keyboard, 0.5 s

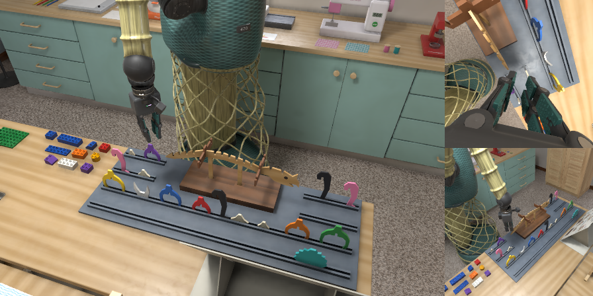R -229 728 914, 1 100 -1, -87 1 -50, 22. Base. Camera 935, 0 66 75, 100 1 0

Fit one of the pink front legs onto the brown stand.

> a70 f16 w12 q20
